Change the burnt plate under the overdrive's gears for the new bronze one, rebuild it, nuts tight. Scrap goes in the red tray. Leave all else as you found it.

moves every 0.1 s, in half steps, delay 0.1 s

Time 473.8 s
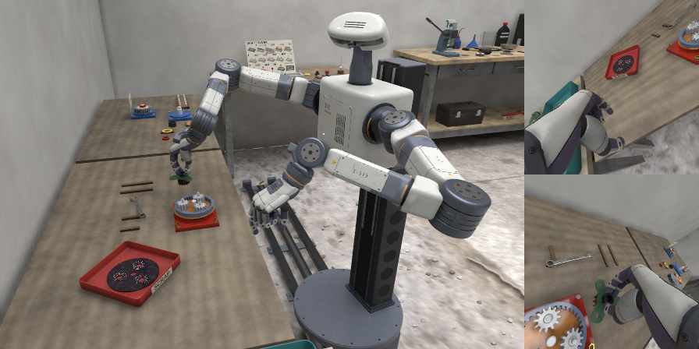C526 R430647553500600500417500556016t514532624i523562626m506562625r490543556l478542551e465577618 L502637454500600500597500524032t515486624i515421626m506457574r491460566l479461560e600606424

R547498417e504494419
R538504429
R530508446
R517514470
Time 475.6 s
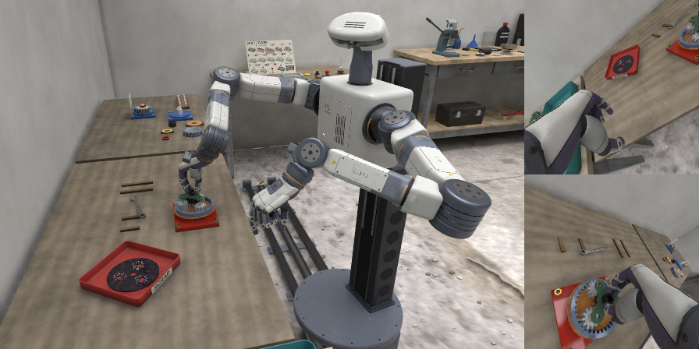C526 R441653533500600501418500557016t514532624i523562626m506562625r490543556l478542551e466581597 L502637453500600500597500524032t515486624i515421626m506457574r491460566l479461560e600606424

R500510500
R500510500
R500512500
R500512500
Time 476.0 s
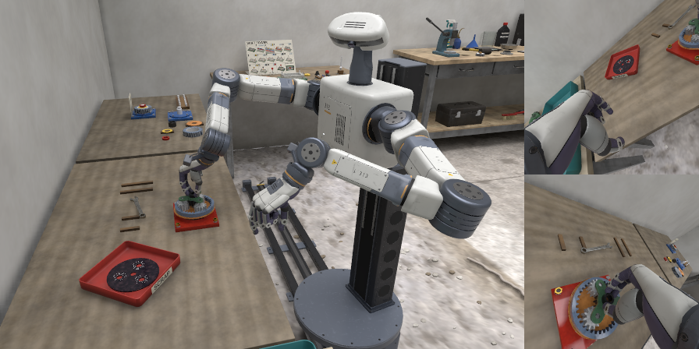C526 R441655533500600501418500557016t514532624i523562625m506562625r490543556l478542551e466582597 L502637454500600500597500524032t515486624i515421626m506457574r491460566l479461560e600606424

R500512500
R500512500
R500510500
R498508500
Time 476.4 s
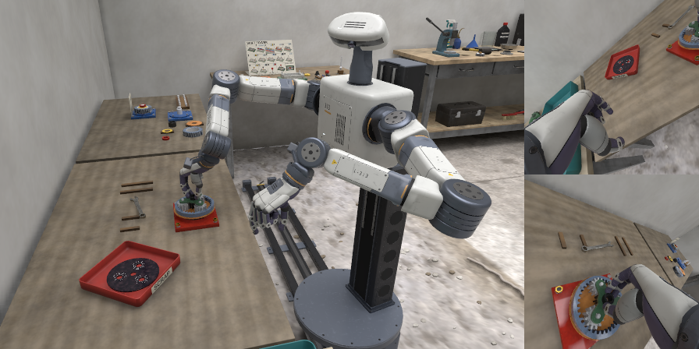C526 R441657533500600501418500558016t514532624i523562625m506562625r490543556l478542551e465583596 L502637454500600500597500524032t515486624i515421626m506457574r491460566l479461560e600606424

R500498500
hold
hold
hold
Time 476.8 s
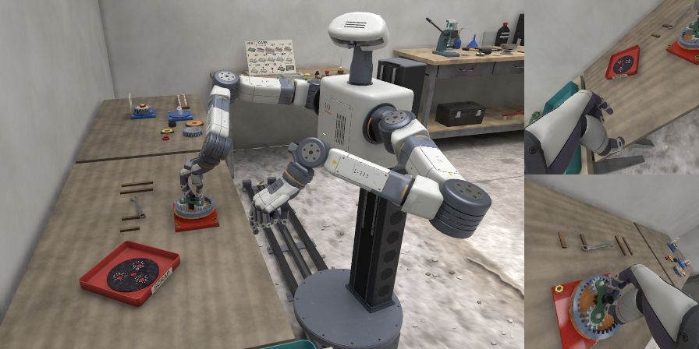C526 R441658533500600501418500558016t514531624i523562625m506562625r490543556l478542551e465583596 L502637454500600500597500524032t515486624i515421626m506457574r491460566l479461560e600606424

hold
hold
R498500500t503523491i499487495m500489495
Rt501511497i500494498m500495498
Rt500499500i500501500m500501500
